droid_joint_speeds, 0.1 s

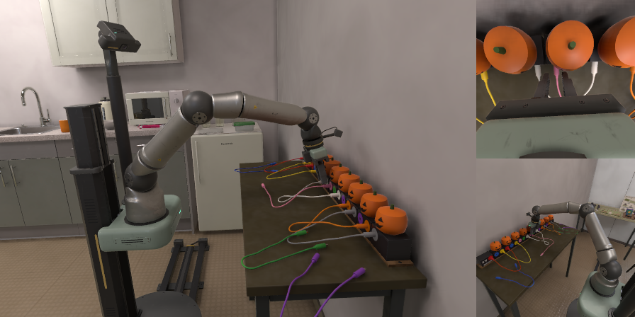R joints 36 45 53 76 -40 61 18, 695 -55 71, 26 1 -97, 2 -100 0, 25. Torso joints 364. Base. Camera 402 -1018 418, 0 97 -26, 100 -1 -5

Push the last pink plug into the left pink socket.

[0.39, -0.17, 0.39, 0.50, 0.14, -0.12, -0.81, 0.77, -0.001, 0.000, 0.000, 0.00]
